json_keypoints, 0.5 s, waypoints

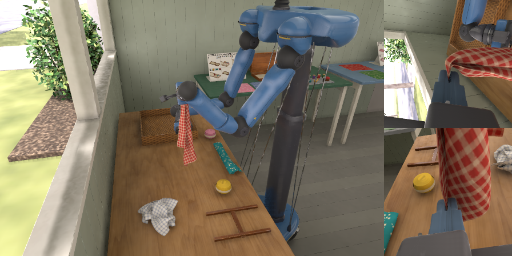R 492 25 188, -13 90 -41, 99 14 -1, 2. L 544 87 482, 0 -91 -42, 0 42 -91, 2. Base. Camera 730 1223 929, -18 -86 -48, -98 22 -2
{"right": {"points": [507.6, -83.1, 237.6, 481.1, 23.7, 188.5, 502.7, 26.8, 188.4]}, "left": {"points": [543.9, 195.8, 532.2, 543.7, 91.4, 471.9, 543.7, 82.2, 491.9]}, "base": [0.0, 0.0, 0.000]}

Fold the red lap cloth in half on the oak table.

{"right": {"points": [507.4, -83.2, 249.5, 480.2, 23.6, 200.4, 503.5, 26.9, 200.4]}, "left": {"points": [544.1, 195.6, 544.6, 543.8, 91.7, 483.2, 543.9, 81.5, 505.4]}, "base": [0.1, 0.0, 0.000]}
